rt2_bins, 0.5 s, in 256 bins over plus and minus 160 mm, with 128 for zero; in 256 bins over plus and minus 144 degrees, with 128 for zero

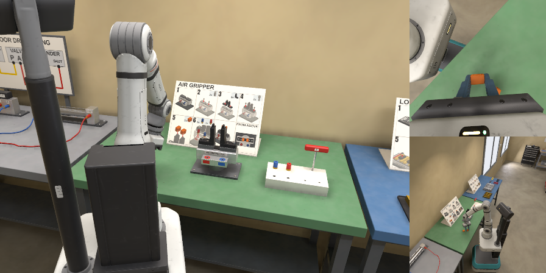R 348 -15 62, -14 31 -94, 90 44 1, 30. Base. Camera -727 -77 678, 89 -14 -43, -15 -99 2

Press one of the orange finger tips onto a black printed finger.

0 130 59 195 128 128 114 254 128 128 128
